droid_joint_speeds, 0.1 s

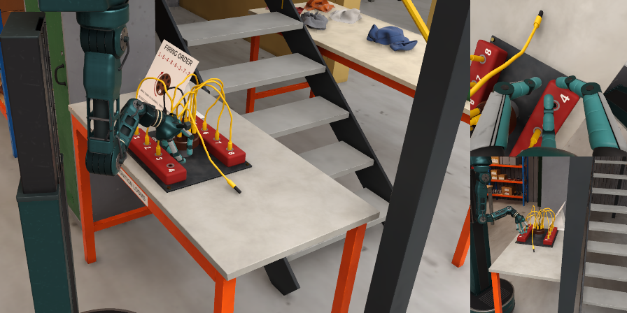R joints -69 -15 119 -56 -69 -130, 317 207 972, 44 -6 -90, -86 -33 -40, 29, tips 0 -23 152, 20 11 152, -20 11 152. Torso joints 826. Base. Camera 99 -1481 1952, 20 84 -50, 98 -20 6

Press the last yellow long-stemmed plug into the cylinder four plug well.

[0.45, 0.02, -0.32, -0.11, 0.70, -0.54, 0.80, 0.000, 0.000, 0.000, 0.000, 0.000, 0.000, 0.000, 0.000, 0.000, 0.000, 0.000, 0.000, 0.00]
